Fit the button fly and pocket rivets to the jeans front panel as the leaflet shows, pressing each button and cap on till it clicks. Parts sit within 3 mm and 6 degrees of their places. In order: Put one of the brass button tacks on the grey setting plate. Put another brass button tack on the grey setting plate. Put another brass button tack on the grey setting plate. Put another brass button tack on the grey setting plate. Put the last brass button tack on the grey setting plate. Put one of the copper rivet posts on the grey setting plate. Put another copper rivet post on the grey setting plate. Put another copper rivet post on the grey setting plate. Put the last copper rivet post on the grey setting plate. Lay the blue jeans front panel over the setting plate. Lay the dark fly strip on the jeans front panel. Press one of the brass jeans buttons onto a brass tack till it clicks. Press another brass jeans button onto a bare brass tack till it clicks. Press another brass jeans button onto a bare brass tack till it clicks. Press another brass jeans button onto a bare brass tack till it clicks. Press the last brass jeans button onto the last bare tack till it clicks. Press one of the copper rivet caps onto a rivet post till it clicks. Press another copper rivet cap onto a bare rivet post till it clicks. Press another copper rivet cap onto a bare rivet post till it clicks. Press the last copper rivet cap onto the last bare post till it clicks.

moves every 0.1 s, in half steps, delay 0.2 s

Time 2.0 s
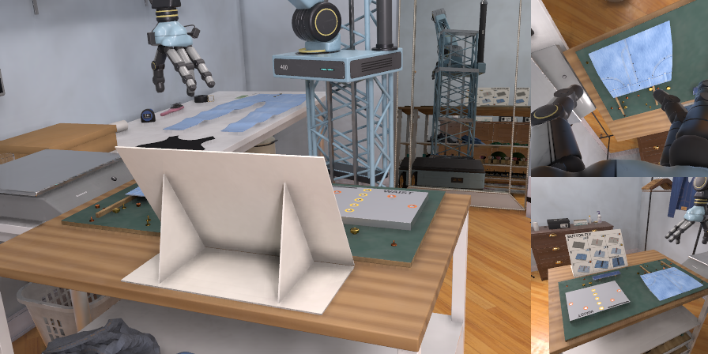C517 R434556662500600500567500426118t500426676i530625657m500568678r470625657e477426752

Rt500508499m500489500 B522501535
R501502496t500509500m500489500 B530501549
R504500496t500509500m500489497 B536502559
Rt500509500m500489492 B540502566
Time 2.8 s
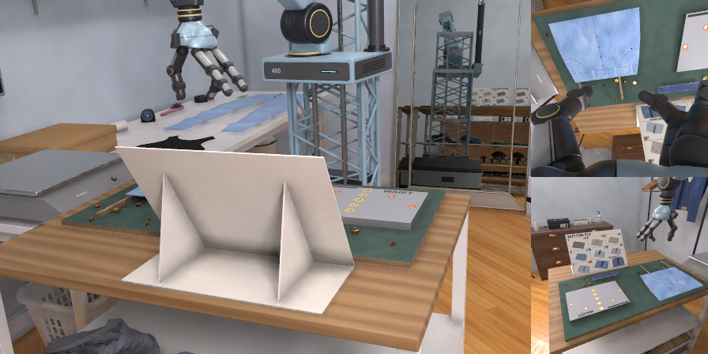C517 R460556619500600500584500446071t500444676i530625657m500539668r470625657e479426713

R498498504t500511489m500490498 B521501533
R498498504t500511485m500490499 B511501519
Rt500510487m500490500
R496498505t500509492m500495500
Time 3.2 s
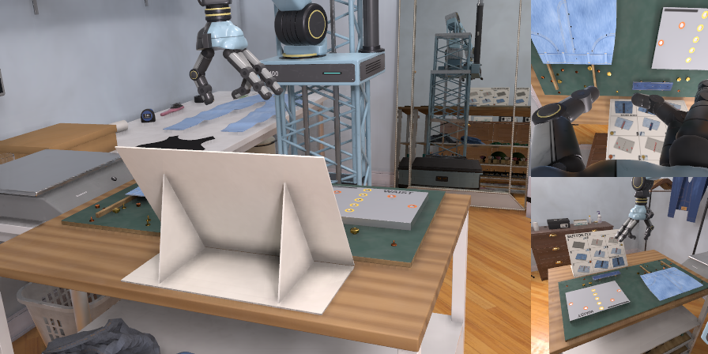C517 R475556600500600501590500456045t500458668i530625657m500526660r470625657e481426699

Rt500507497m500495500
Rt500506500
Rt500505501
Rt500506500
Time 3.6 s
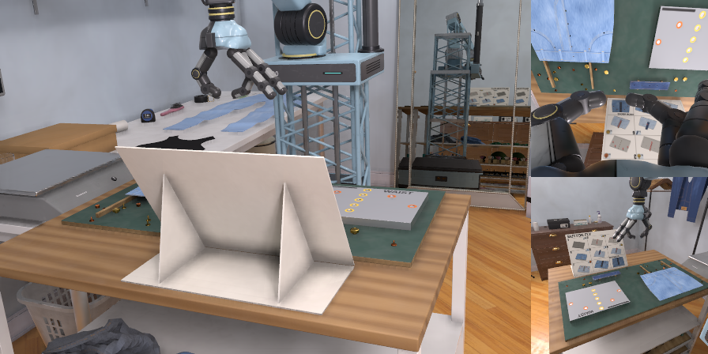C517 R475556600500600501590500456026t500469657i530625657m500518660r470625657e481426699

Rt500506500
Rt500506500
Rt500505500
Rt500505500
